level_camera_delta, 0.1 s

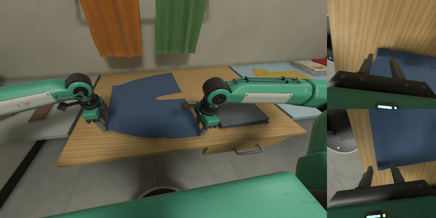R 167 423 286, -1 100 0, -18 0 98, 46. L -285 423 315, 0 100 -1, -18 1 98, 46. Base. Head -9 46. Camera 1252, 0 72 70, 100 0 0

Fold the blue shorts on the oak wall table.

R497519502500500500500 L502518502 B500500500
